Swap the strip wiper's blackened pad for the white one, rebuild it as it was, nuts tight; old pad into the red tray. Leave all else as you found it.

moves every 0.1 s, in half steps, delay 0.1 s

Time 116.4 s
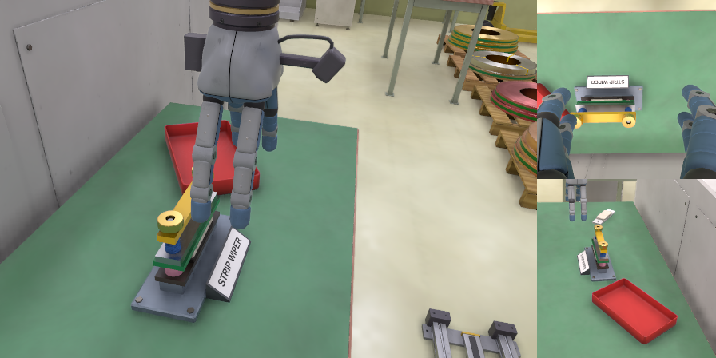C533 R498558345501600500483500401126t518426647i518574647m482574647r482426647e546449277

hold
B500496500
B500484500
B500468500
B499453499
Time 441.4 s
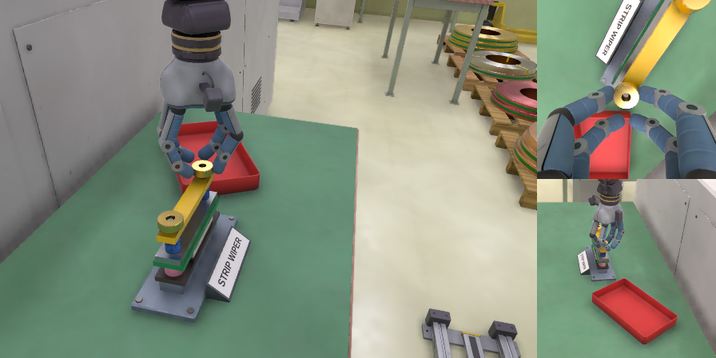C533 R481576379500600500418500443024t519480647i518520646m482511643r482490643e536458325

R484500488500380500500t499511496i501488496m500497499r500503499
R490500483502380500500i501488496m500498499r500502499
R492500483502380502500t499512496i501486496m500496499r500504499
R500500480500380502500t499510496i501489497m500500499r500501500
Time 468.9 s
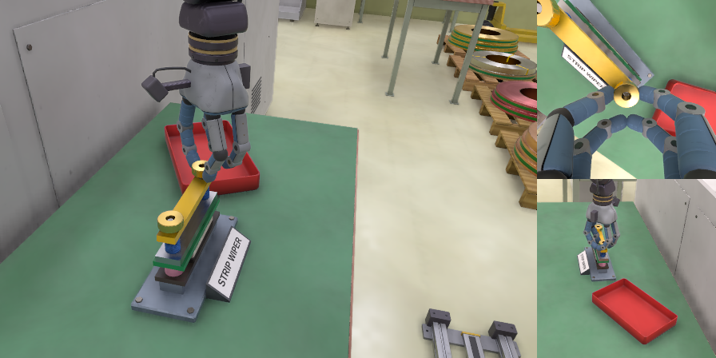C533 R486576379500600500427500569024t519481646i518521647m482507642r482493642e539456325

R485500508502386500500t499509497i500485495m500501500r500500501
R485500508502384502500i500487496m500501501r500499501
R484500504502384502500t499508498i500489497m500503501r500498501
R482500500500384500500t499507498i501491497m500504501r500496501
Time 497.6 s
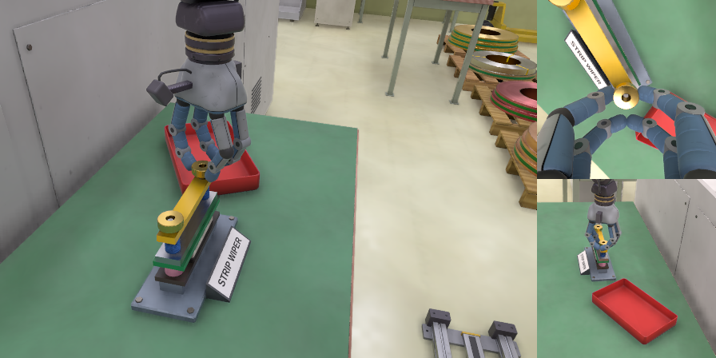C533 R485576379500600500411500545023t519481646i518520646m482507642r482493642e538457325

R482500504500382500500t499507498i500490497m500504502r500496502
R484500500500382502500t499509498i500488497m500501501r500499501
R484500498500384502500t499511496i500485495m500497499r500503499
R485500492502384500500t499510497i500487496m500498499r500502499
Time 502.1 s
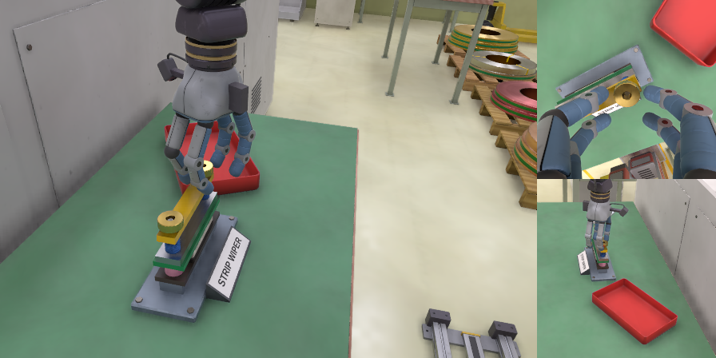C533 R486576373500600501574500568040t519472647i518528647m482528646r482472647e540455321

R485502492498616500500
R483500496498616500500
R482500498498616500500
R482500502498616498500
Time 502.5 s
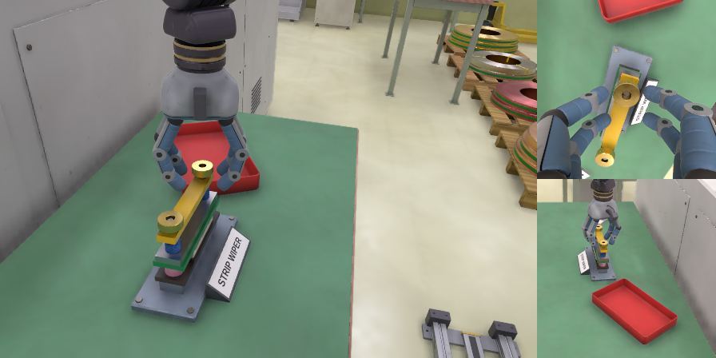C533 R483576372499600500600501493040t519472647i518528647m482528646r482472647e538455321

R484500504500608498500
R490500503500570500500
R496500500500530500500
hold
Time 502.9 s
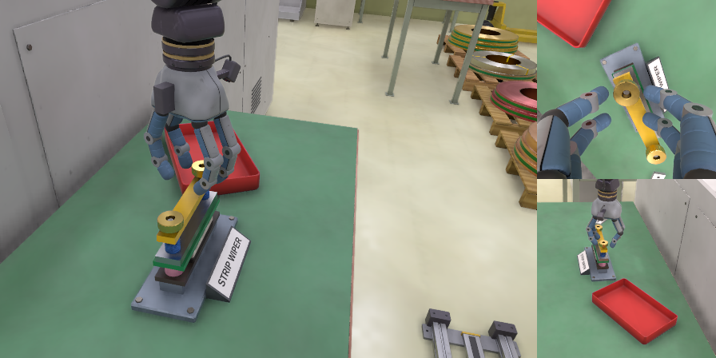C533 R481576372500600500583500445040t519472647i518528647m482528646r482472647e537456322

hold
Rt500503499i500497499m500499500r500502500
Rt500506499i500494499m500495500r500505500
Rt500506500i500495500m500492500
Ri500496500m500496500r500505500
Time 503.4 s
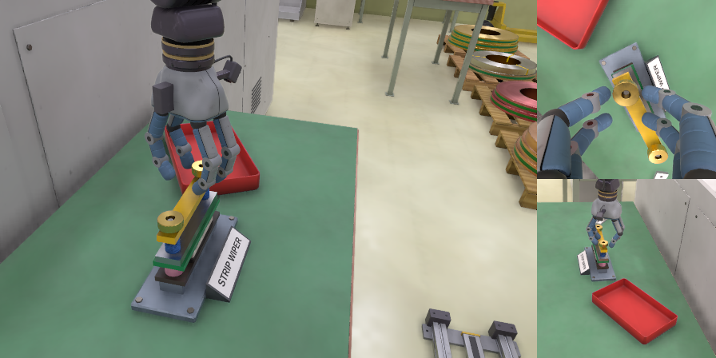C533 R481576372500600500583500444031t519477646i518524646m482524646r482476647e537456322

Rt500504500i500496500m500496500r500505500
Rt500504500i500495500m500496500r500505500
Rt500503499i500497499m500497499r500503499
Rt500507497i500491497m500492497r500508497
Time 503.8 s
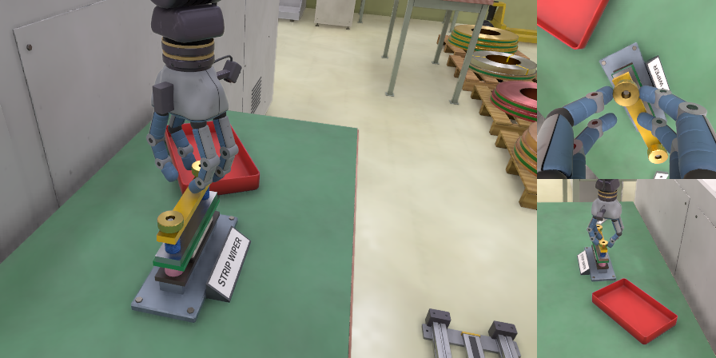C533 R481576372500600500583500444027t519479647i518522647m482519646r482481646e537456322

Rt500511496i500485494m500487495r500513495
Rt500512495i500484494m500487495r500513495
R502500500500498500500t500512496i500483495m500490497
R502500500500490500500t500513496i500483495
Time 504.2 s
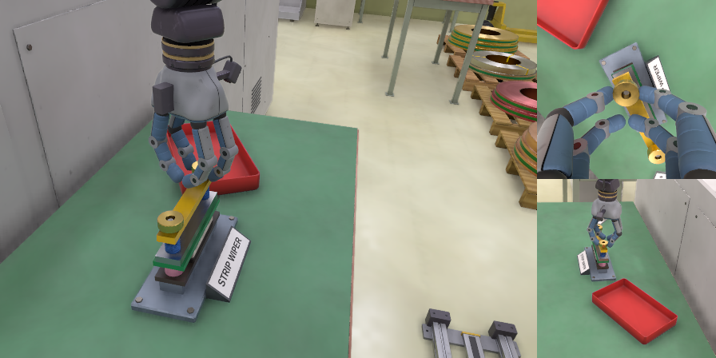C533 R481577372500600500583500445024t519480646i518520646m482507641r482493641e537456322

R504498500500478500500r500502500
R506500497500460500500
R510500497500440500500
R514500496502414500500t499510496i500486495m500500501r500501500
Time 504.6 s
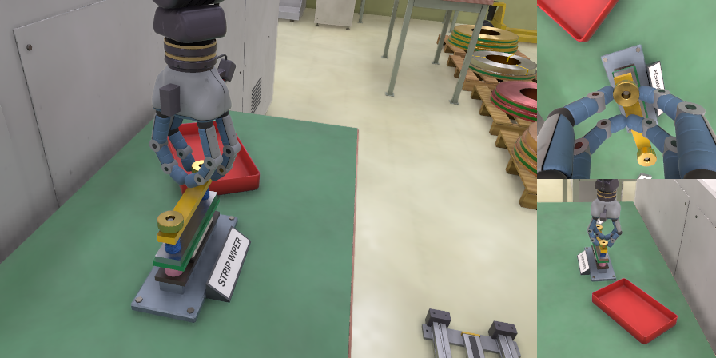C533 R482576372500600500595500469024t520480646i518520646m482506642r482493642e537456321

R516500498502394502500t499509497i500488496m500502501r500499501
R518500502500384500500t499508497i500489496m500503501r500497501
R517498504500380500500i500490497m500503501
R515500508500380500500t499507498i500491497m500504501r500496501
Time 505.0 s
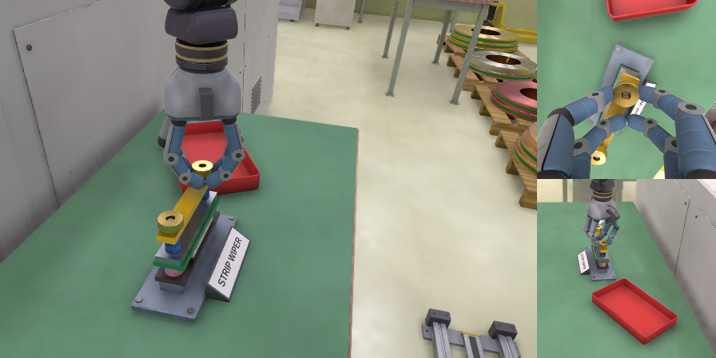C533 R485576372500600500590500544025t519480646i518521646m482509643r482491643e539455321

R513500511500380500500t499508497i500489496m500501500r500499500
R510500515502382502500i500487496m500499500r500501500
R508500517502382502500t499510496i500483494m500495498r500505498
R506498517502382500500t499511496i500483494m500494498r500506498
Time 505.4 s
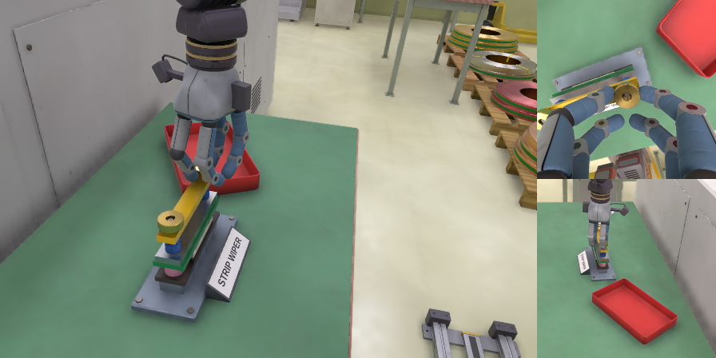C533 R487576374500600500539500592024t519481646i518521646m482510643r482490643e540455322

R498500518502380500500t500510497i500484495m500497499r500503499
R498500516500380500500t499511496i500484494m500498499r500502499
R496500517500380500500
R492500515502380500500t499510497i500486495m500501500r500499500
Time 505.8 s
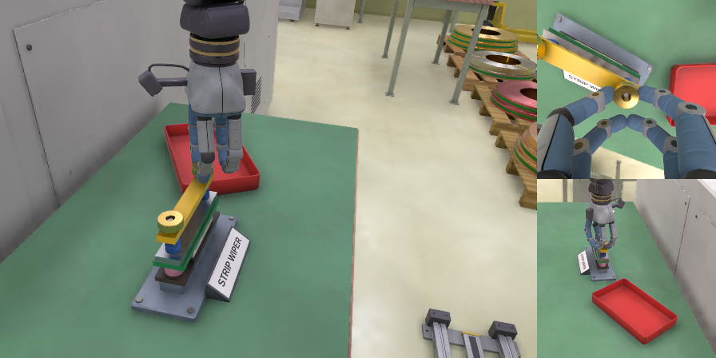C533 R487576378499600500458500591023t519481646i518520646m482507642r482493642e540456323

R489500513502380500500t499509497i501487496
R485500508502382500500
R483500508502382500500i501487496
R483498506502380500500i501488496r500499500
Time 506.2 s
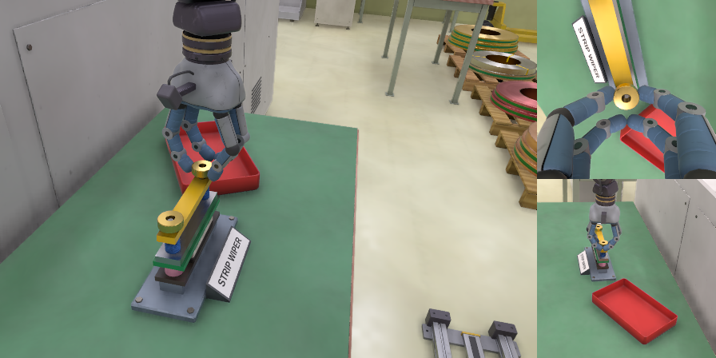C533 R484576380500600500402500521024t519480646i518520646m482508642r482492642e538457325

R482500500500380500500
R482498498502380500500
R483500492500382500500t499508498i501490497m500502501r500498501
R485498490502382502500t499510497i501487496m500500501r500501500
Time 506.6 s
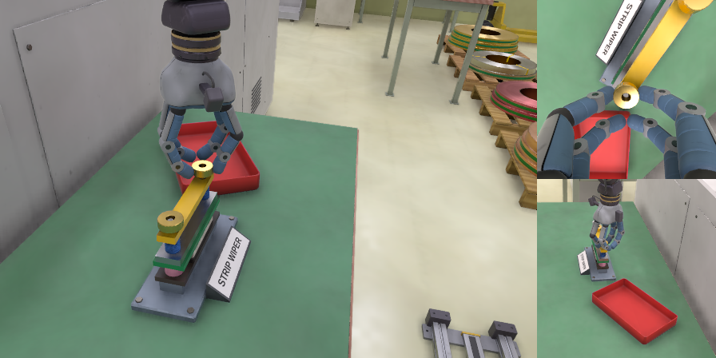C533 R481576379500600500419500442024t519480647i518520646m482508642r482491642e536458325

R486500487500382502500i501486496m500499500r500502500
R490500483502380500500t499509497i501488496m500499500r500501500
R490500483502380500500i501489496
R498500482500380500500t499507497i501492497m500504501r500496501
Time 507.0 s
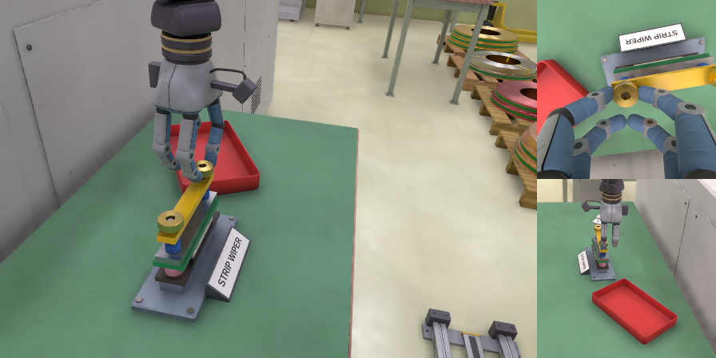C533 R479576376500600501488501401025t519479647i518520646m482508643r482492643e535458324

R502500482500386502500i501492497
R504500485500404500500t500506498i501494498m500505502r500495502
R505498489500428500500t500508498i501492498m500502501r500498501
R501500494500460500500t500512497i501487496m500496499r500504499
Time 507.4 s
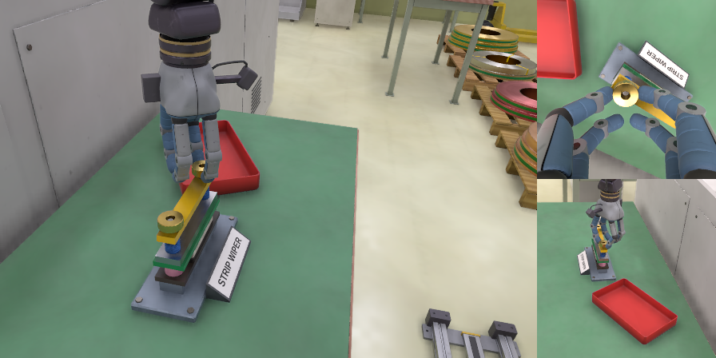C533 R479576373500600500552500415025t519479647i518520646m482512644r482488644e536457323

Rt500509497i501489496m500497498r500503498
Rt499510496i501488496m500497498r500503498
R500500500500500500500i501488496
Rt500507498i501491497
R500500500500506500500t500502499i500497499
R500500500500514500500t500499500i500501500
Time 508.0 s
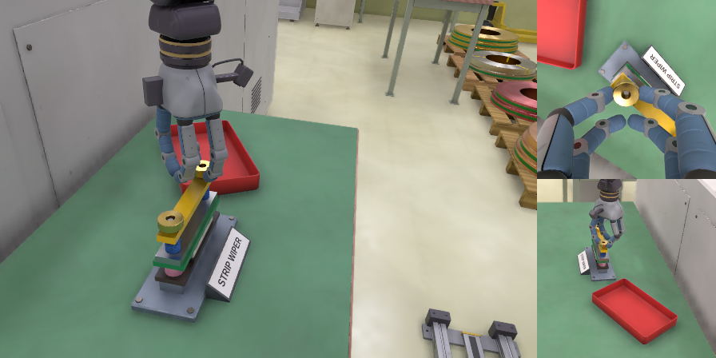C533 R480576373500600500558500418024t519480647i518520646m482509642r482491642e536457322

R498500502500528500500m500502501r500499501
R497500506500544500500t500499500i500501500r500498501
R497500510500570500500i500501500m500503501r500497501
R498500514498592500500t500498500i500503500m500504500r500496500
